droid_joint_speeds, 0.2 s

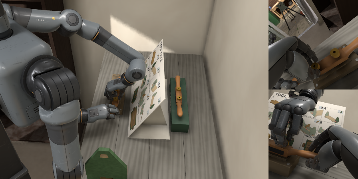R joints -11 12 -61 81 -82 -82 140, 388 -55 65, 69 -7 -72, 51 -66 55, 21, tips 17 28 124, 25 63 125, 6 66 125, -13 41 65. L joints 81 0 -122 40 -62 89 -2, 460 -4 83, 0 1 -100, 62 -78 -1, 19, tips 16 -29 123, 25 -64 124, 6 -63 124, -14 -43 56. Torso joints 802. Base. Camera -188 -747 1063, 53 50 -69, 69 -72 0

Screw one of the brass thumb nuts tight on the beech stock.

[0.00, -0.01, 0.00, -0.01, 0.00, 0.00, 0.00, 0.81, 0.000, 0.000, 0.000, 0.000, 0.000, 0.000, 0.000, 0.000, 0.000, 0.000, 0.000, 0.000, -0.25, 0.22, 0.27, -0.21, 0.44, 0.02, 0.92, 0.70, 0.004, 0.029, 0.000, 0.006, -0.022, 0.000, 0.000, -0.029, 0.000, 0.000, 0.005, 0.020, 0.000, 0.000, 0.000, 0.00]
